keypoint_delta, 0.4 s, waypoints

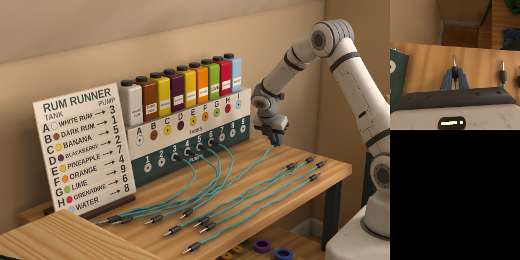R 281 755 1955, 28 87 41, 84 -1 -54, 14. Base. Camera 799, 0 34 94, 100 1 0

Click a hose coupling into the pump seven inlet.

R490453476450502500433502535 B500500500
